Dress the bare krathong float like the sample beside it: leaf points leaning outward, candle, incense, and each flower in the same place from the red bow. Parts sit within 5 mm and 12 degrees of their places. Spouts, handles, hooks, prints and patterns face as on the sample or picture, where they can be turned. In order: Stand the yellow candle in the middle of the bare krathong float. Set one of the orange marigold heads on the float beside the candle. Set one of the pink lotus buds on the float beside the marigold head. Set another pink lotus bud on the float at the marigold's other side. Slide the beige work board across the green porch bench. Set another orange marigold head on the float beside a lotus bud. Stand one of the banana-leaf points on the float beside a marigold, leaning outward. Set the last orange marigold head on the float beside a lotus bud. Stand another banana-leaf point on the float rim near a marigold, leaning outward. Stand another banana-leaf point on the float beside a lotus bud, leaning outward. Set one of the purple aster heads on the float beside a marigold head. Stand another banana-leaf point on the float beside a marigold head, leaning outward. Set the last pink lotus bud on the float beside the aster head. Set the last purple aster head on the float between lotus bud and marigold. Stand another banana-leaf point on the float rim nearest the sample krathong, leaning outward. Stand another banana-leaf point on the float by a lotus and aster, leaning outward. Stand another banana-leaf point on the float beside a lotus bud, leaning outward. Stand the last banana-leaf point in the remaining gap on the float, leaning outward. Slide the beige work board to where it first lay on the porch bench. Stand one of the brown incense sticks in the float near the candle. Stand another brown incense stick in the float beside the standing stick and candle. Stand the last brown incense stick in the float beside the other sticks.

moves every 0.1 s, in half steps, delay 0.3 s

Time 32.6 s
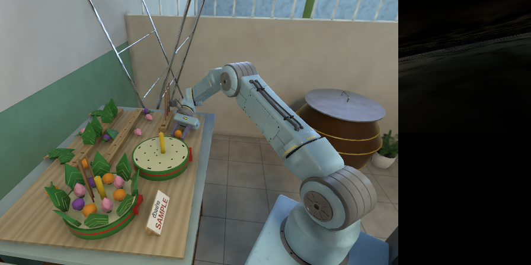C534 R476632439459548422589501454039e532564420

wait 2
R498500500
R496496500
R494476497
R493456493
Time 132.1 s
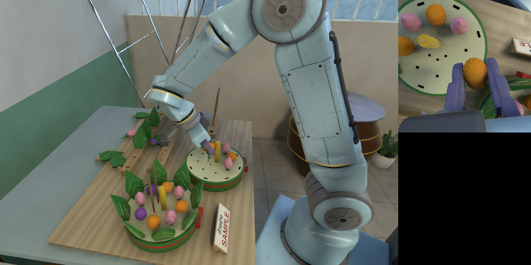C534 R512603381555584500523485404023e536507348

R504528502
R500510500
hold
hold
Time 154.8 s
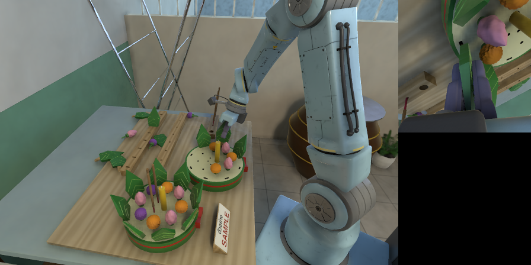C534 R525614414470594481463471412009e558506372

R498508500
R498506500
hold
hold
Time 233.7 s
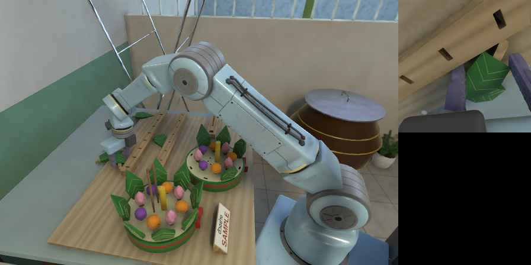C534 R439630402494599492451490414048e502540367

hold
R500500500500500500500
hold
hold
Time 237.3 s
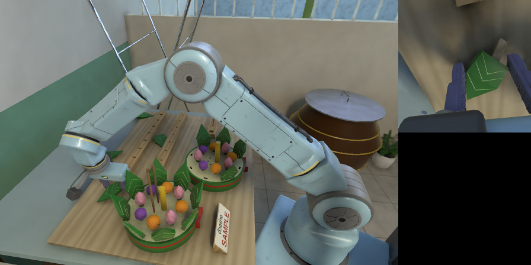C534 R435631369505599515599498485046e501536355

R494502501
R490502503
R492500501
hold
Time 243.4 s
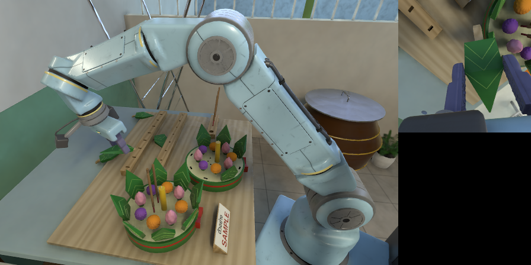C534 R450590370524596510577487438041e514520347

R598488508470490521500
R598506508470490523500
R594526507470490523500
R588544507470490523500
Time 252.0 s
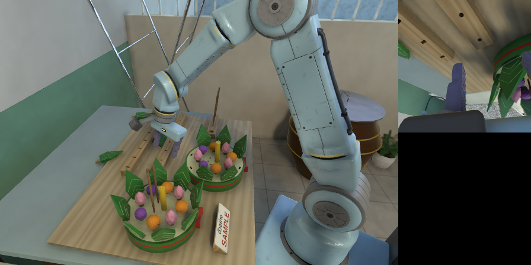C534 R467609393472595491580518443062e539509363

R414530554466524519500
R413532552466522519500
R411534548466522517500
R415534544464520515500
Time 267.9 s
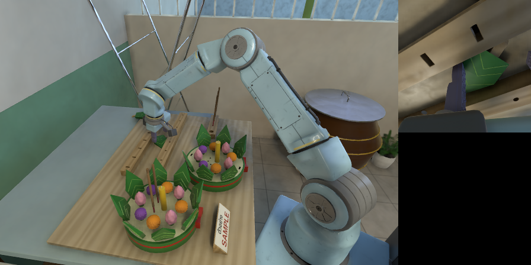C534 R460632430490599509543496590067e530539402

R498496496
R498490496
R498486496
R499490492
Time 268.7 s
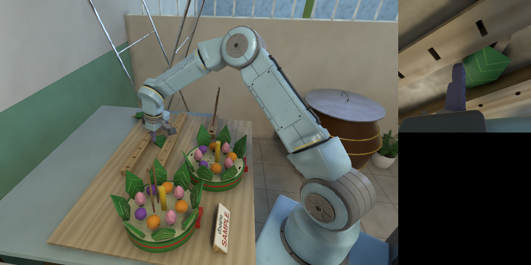C534 R459630428490599508543497590072e531538401

hold
R498502498496500500500
R497506494494500501500
R498512496
R500516498
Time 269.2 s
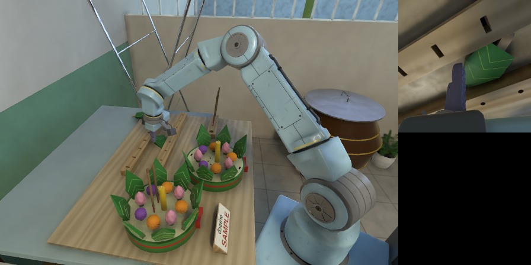C534 R459629427490599508543497590072e531537401

R500518500
R500518502e499512510
R501512506
R501506510
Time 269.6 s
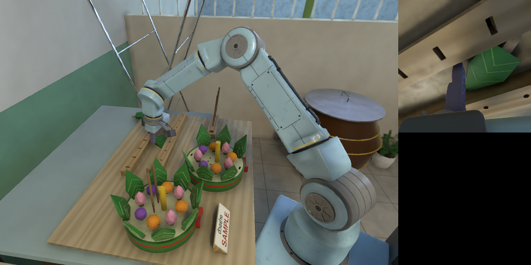C534 R459632426490599505543500590072e530539402

R501506510500500500472
hold
hold
hold
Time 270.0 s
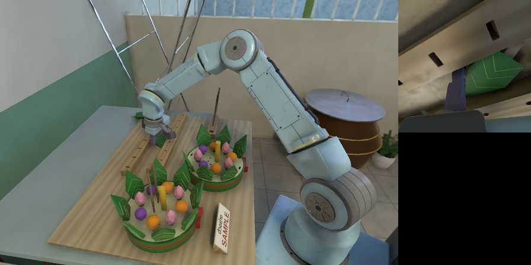C534 R459633427490599505543500590072e530540404

hold
hold
hold
hold
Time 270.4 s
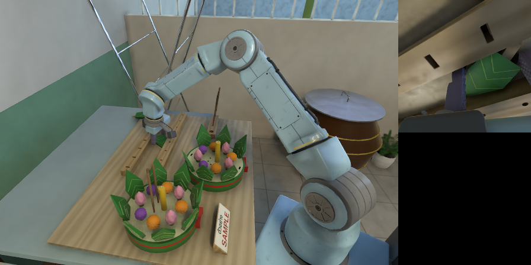C534 R459633428490599505543500590057e531541404

R500506498
hold
hold
R502506500500500498490
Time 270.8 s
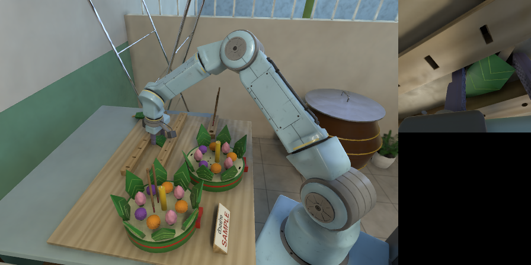C534 R459633428490599506543499590052e530541404

hold
hold
R500504498
R498502496500498500496
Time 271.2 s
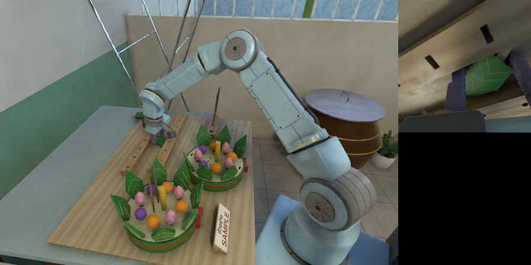C534 R459633428490599506543499590049e530540404

R498486496
R500468498
R500454500
R500456500500502500500
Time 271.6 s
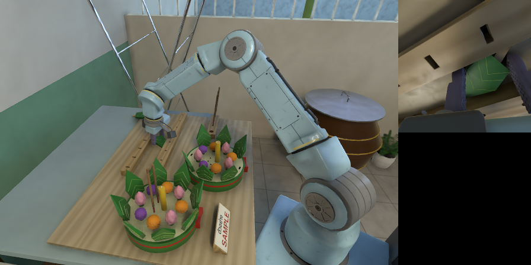C534 R459633428490599506543499590046e530540404

R500472500
hold
hold
hold
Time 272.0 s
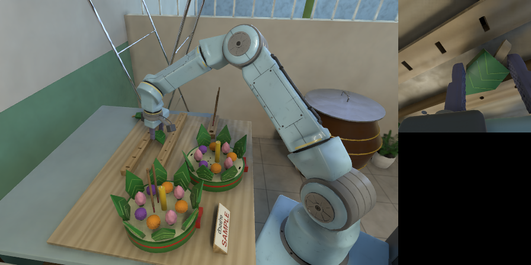C534 R459625427490599506543499590046e532536401

hold
R498494496498502500500
R495486487498508500500
R483478464500520500500
R474476439500530498500
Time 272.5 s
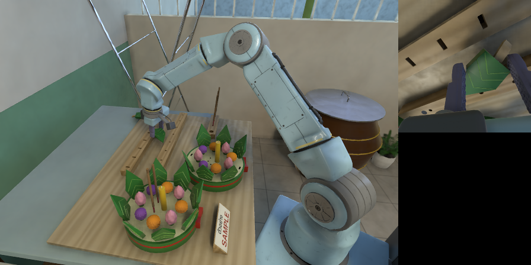C534 R459624427490599506544499590046e532536401

R464480416500538498500
R461488408500542498500e461482444
R459494402502544498500e459488444
R457498401502546500500
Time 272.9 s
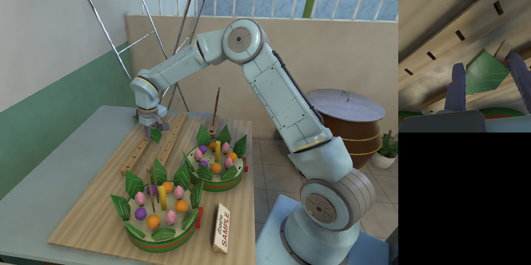C534 R456620420491599506556500583046e530532395

R457500401500546500500
R459504404500544500500
R459508404502544500500
R459512404502544500500
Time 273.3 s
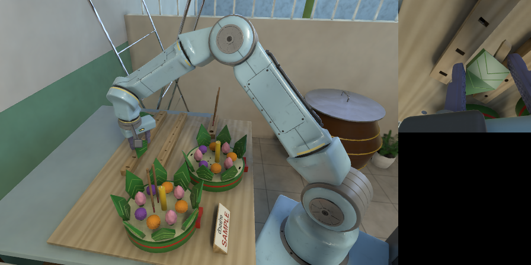C534 R447618399494599510580499560046e521529382

R464524414502542500500
R471534431502536502500
R482540460502522502500e470524481
R492542483
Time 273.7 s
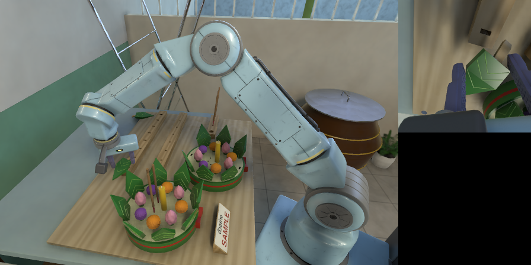C534 R438620377498599512595498530046e511530368

R498526498500502500500
hold
hold
hold
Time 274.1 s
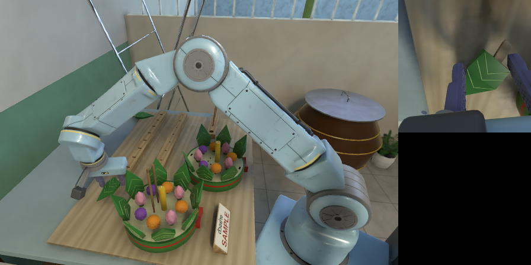C534 R433628367499599514599499512046e504535362

hold
R502504500498500504500
R504510502495498510500
R504512502495498512500
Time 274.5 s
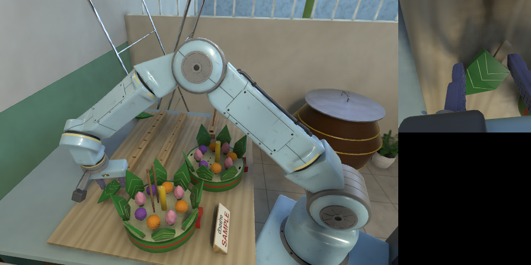C534 R433629367499599514599499512046e503536362

R504510502497498512500
R502508500
R500504500500500502520
R494502499
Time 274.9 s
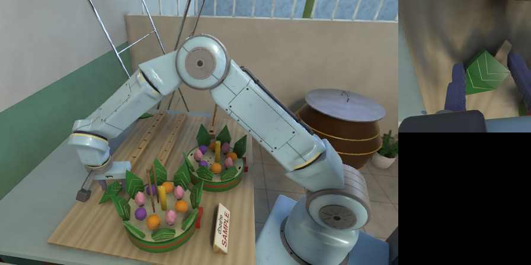C534 R434631368493599511599506513046e505535364

R492500499
R494500499
hold
hold
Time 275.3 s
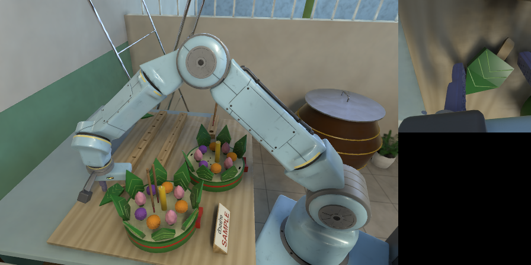C534 R433632368491599510599508513064e505534365

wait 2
R498498500
R496494500
R498476496
R503456494500498500500
R505444492502494498500
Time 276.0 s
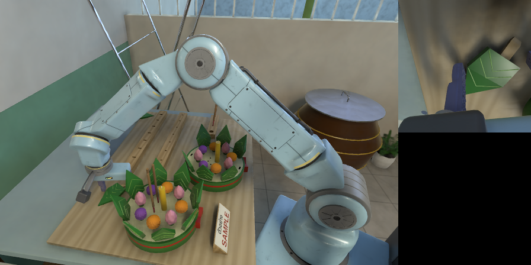C534 R433632368491599510599508513066e505535365

R505446494505488494500
R505460494509476489500
R505474494514464485500
R505486492514458481500
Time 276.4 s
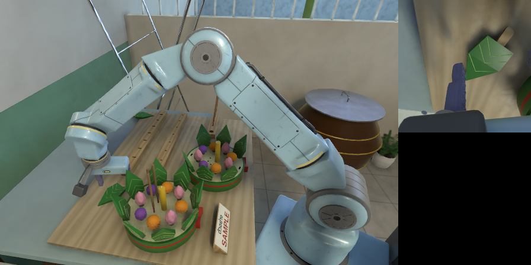C534 R433623367491599511599507515066e508531363

R505488492514456479500
R505492490514456477500
R505492486514456475500
R506496484512456475500e484512482
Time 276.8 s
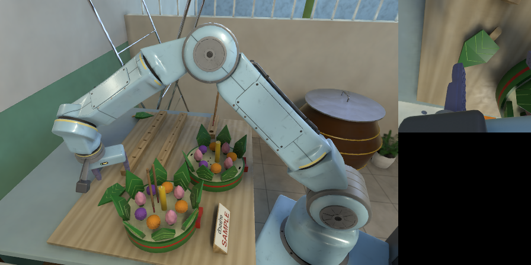C534 R434617365498598518592495539066e508530360

R505498486511458475500
R505500486509458473500
R506502484509458471495
R505504486509458471500
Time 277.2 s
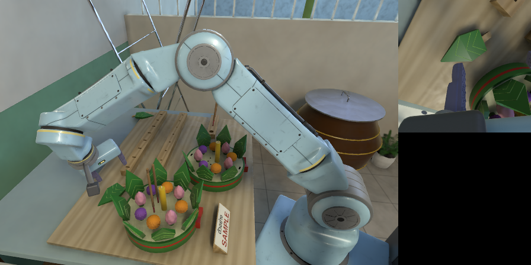C534 R435615362508595529571474565066e505531355

R507504489507460469500
R507506489505460466500
R505508486503460466500
R505508488503462466500
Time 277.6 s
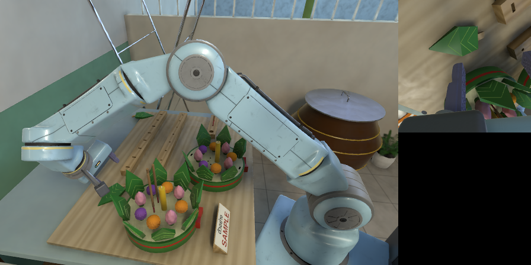C534 R437615359517590540540457581061e501534350

R505510490503462466500
R507510491502464464500
R507512491500466462500
R505512492500466462500
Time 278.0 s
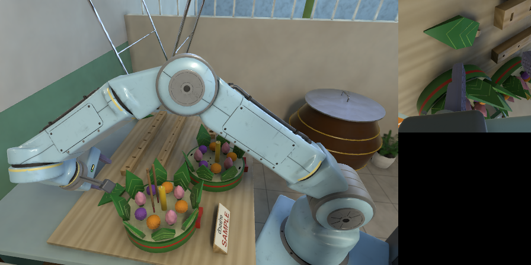C534 R438617357526583549502449586061e497539344

R505512494498466462500
R504512496498468460500
R504514496498468458500
R506514497496470457500
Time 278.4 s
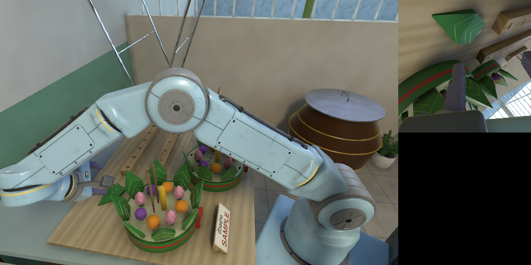C534 R439619355534574558465453581061e493544339

R506514499494472457500
R506514503494474457500
R506516503494476459500e487528489
R505518507495482471500
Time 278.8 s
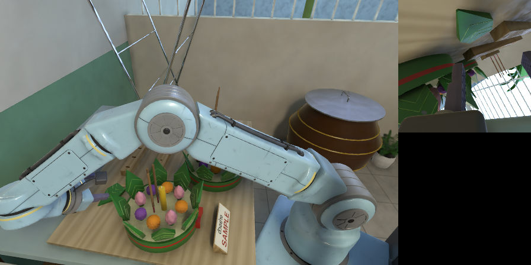C534 R440622354541564565435471570061e489550333

R507522511498490482500
R505514507499494490500
hold
R500500500
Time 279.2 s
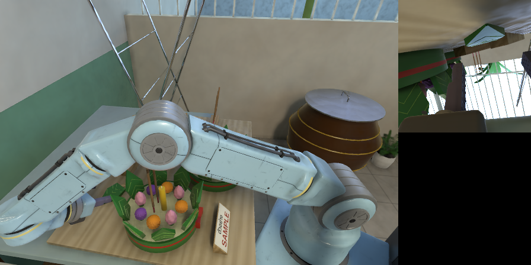C534 R442626355546554570419495558061e487556331

hold
R502502502
R507510513500502502500
R512522523500504502500
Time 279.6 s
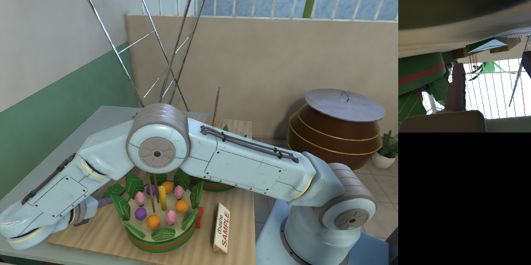C534 R442627356547552571417499556061e486557330

R515524528
R514522523
R507512515
R501508508
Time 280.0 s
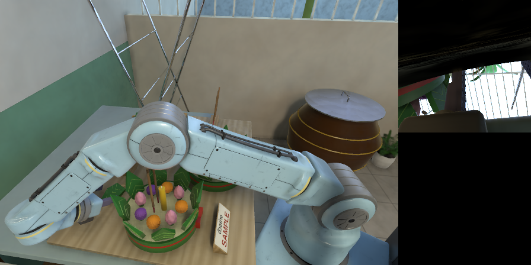C534 R444631359548552571418498557061e486557333

R499508508500500500477
hold
hold
hold
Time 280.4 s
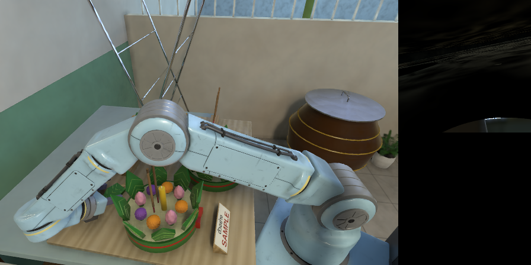C534 R445632361548552571418498557061e486557335

hold
hold
hold
hold
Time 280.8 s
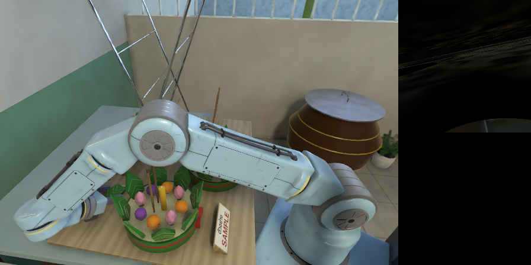C534 R445632362548552571418498557046e486557335

hold
R502490504500500500495
R502470504
R504448504499502510500
R506440505498506520500
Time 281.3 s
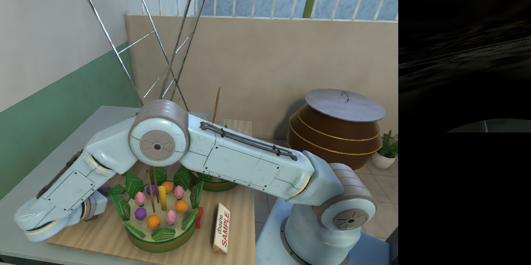C534 R445632362548552571418498557042e486557335

R513434509497512530500
R521432514496518540500
R528430521494522546500e567414551
R534434525492522545500e575416554
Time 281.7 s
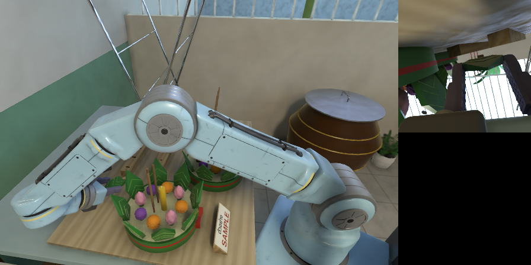C534 R446622363545556569419492559042e490548336

R539442530492522543500
R543446532490524541500
R549454537488526541500
R552462539488528541500
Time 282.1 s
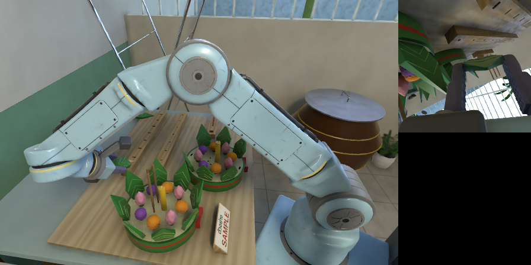C534 R452608367534572560435471571041e504530346

R556468542486530541500
R558476544484528539500
R560484546482528536500
R562492546483530534500
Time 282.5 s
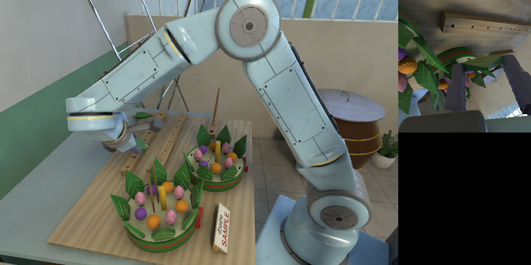C534 R462597375519585548462461584041e524515354

R562500546481532534500
R560508546479532534500
R560518544477532532500
R554530540475530530500
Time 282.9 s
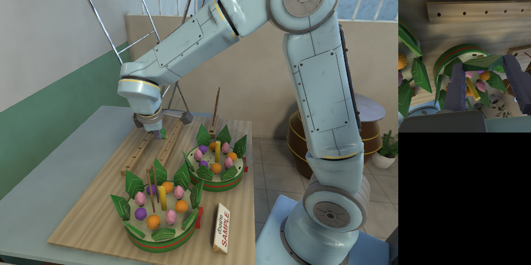C534 R476594385503594534492466594041e544505356

R545542531475528526500
R536550522480526522500
R519550510486518515500
R508544501491508507500
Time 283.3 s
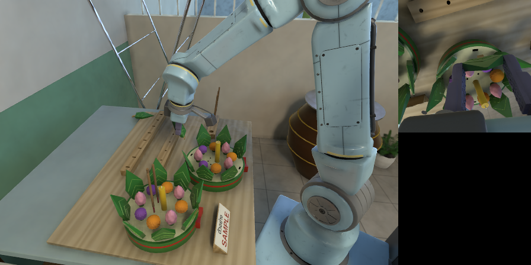C534 R488598394486597519522485596041e557502357

R500526498
hold
hold
R500500500
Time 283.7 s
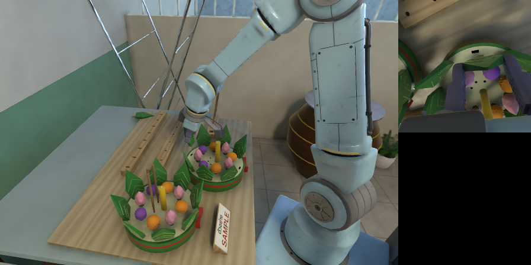C534 R494608397476597510536499593041e558503363

R500502498502500502500
R501506494504502504500
R499512490505502507500
R499512492
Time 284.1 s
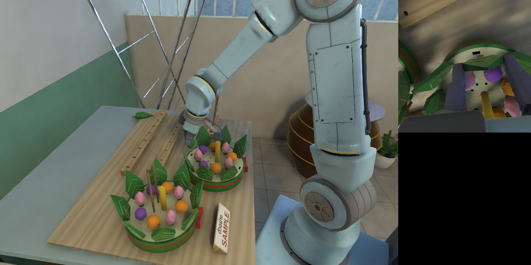C534 R494609397476597510536499593041e557503364

R500510498
R500508502
R498508502
R498510500
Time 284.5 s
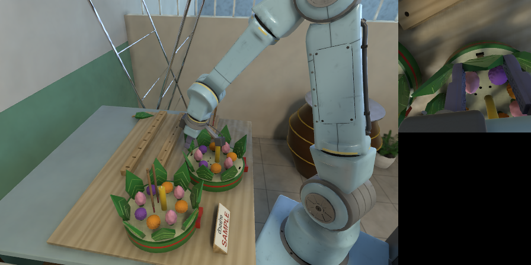C534 R493611396473595513537498593041e557503363

R500510500
hold
R500504500
hold
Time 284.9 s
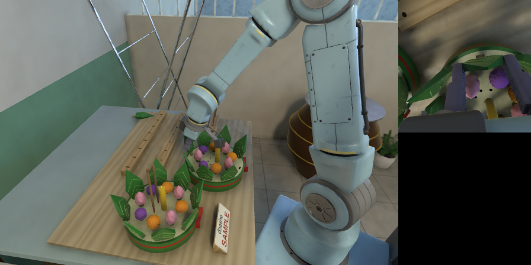C534 R493613396473595513537498593041e555504364

hold
R500512500
R500520500
R500526500
R502528498
R500522498
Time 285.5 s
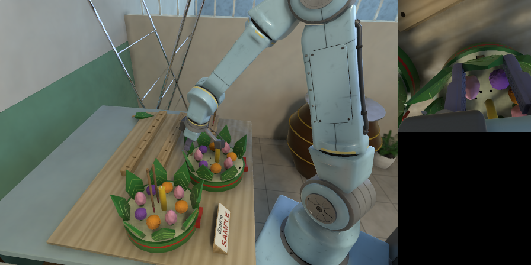C534 R493614396473595513537498593041e555504364

hold
R502504498
R502500498498500500516
R499500494
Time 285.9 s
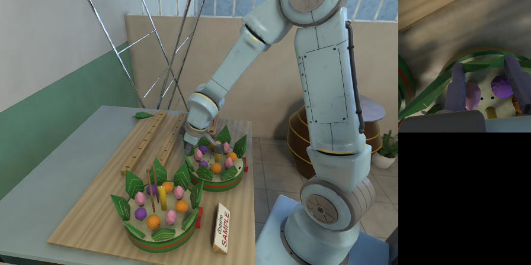C534 R493618396473595513536497593041e552505366

R497500492
R497500494
hold
hold
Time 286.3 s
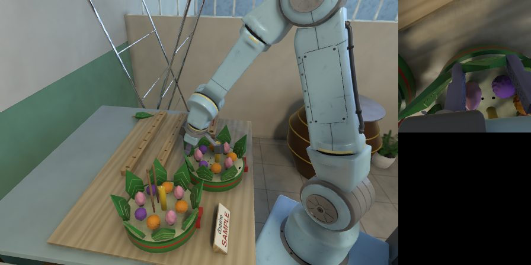C534 R493618395473595513536498593049e552505366

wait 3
R500498498
R500494496
R505478494
R511460495500500498500
R510452499495500487500
